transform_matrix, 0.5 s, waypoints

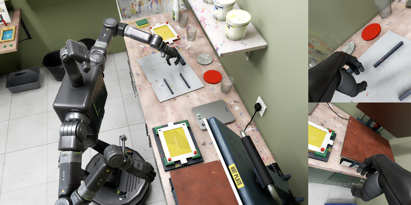R 340 -341 203, 0 0 -100, 100 0 0, 38, tips 15 20 124, 21 74 125, 4 74 126, -12 74 122, -28 76 109. L 422 488 102, 0 0 -100, -94 -34 1, 24, tips 15 -28 124, 24 -66 125, 6 -66 125, -10 -40 66, -22 -39 60. Base. Camera 494 -835 1383, -10 61 -79, 99 10 -5
right matrix: -0.002 1.000 0.002 0.340 1.000 0.002 -0.001 -0.341 -0.001 0.002 -1.000 0.203; gripper: 0.038; thumb: 0.015 0.020 0.124; index: 0.021 0.074 0.125; middle: 0.004 0.074 0.126; ring: -0.012 0.074 0.122; little: -0.028 0.076 0.109
left matrix: 0.335 -0.942 -0.004 0.422 -0.942 -0.335 -0.005 0.488 0.003 0.005 -1.000 0.102; gripper: 0.024; thumb: 0.015 -0.028 0.124; index: 0.024 -0.066 0.125; middle: 0.006 -0.066 0.125; ring: -0.010 -0.040 0.066; little: -0.022 -0.039 0.060
base: 0.000 0.000 0.000

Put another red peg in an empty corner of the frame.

right matrix: -0.002 1.000 0.002 0.340 1.000 0.002 -0.002 -0.341 -0.002 0.002 -1.000 0.203; index: 0.021 0.073 0.125; middle: 0.004 0.073 0.125; ring: -0.012 0.075 0.122
left matrix: 0.470 -0.883 -0.005 0.416 -0.883 -0.470 -0.004 0.647 0.001 0.006 -1.000 0.077; middle: 0.006 -0.067 0.125; little: -0.021 -0.039 0.059
